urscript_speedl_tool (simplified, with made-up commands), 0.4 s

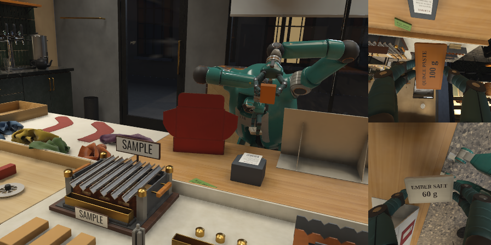R 385 424 1465, 0 100 1, 9 -1 100, 85, tips 0 -51 146, 12 51 147, -12 51 147. L 332 179 1147, -26 64 -72, 94 1 -33, 51, tips 0 34 145, 12 -34 147, -12 -34 146. Base. Camera 530, 1 26 96, 100 -4 0

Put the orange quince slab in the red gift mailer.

right: speedl(in_tool([0.000, 0.000, 0.000, 0.00, 0.00, 0.00]), a=5)
right: rq_move(113)
right: set_thumb([0.000, 0.000, 0.000])
right: set_index([0.000, 0.000, 0.000])
right: set_middle([0.000, 0.000, 0.000])
left: speedl(in_tool([0.000, 0.000, 0.000, 0.00, 0.00, 0.00]), a=5)
left: rq_move(182)
left: set_thumb([0.000, 0.000, 0.000])
left: set_index([0.000, 0.000, 0.000])
left: set_middle([0.000, 0.000, 0.000])
set_base([-0.051, -0.162, 0.200])
